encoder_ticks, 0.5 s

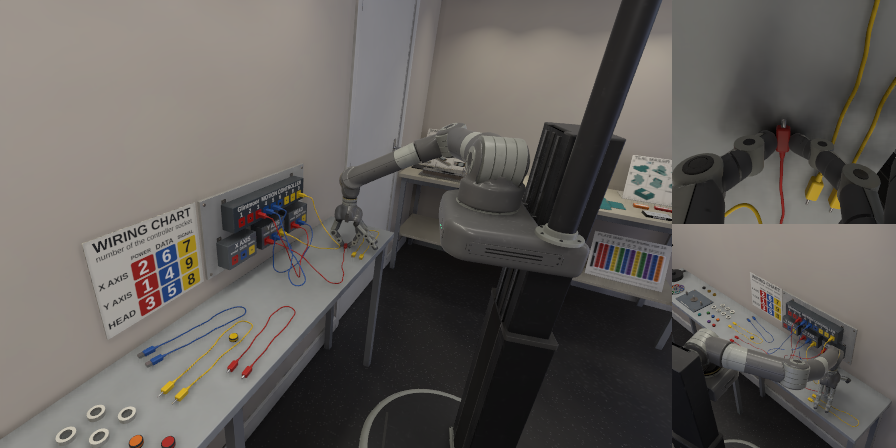R joints 84 90 61 87 111 -72 17, 482 -403 843, 1 0 -100, -100 -10 -1, 11, tips 0 -19 176, 30 119 162, 0 15 178, -30 122 159. Torso joints 943. Base. Camera 250 907 1523, 19 -89 -41, -97 -23 6
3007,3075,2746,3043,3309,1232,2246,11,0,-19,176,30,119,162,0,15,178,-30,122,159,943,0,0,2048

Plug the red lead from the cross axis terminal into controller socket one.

3009,3062,2747,3053,3321,1226,2250,0,0,-11,173,30,105,172,0,3,173,-30,107,170,943,0,0,2048
